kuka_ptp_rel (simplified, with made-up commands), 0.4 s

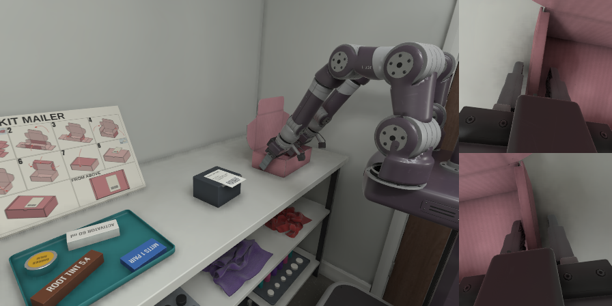R joints -4 5 73 71 -60 2 63, 523 -161 30, 51 1 -86, 2 -100 0, 34. L joints -19 10 66 73 -82 10 99, 516 72 30, 52 0 -86, 2 -100 0, 34. Torso joints 631. Base. Camera -14 902 423, 62 -70 -34, -74 -67 4

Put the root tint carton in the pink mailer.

R: PTP_REL {A1 0.03, A2 1.56, A3 -2.83, A4 1.12, A5 31.46, A6 1.20, A7 -31.37}
L: PTP_REL {A1 0.29, A2 -0.47, A3 0.83, A4 -1.93, A5 17.27, A6 0.41, A7 -17.58}
SET_torso({t1 4.8})
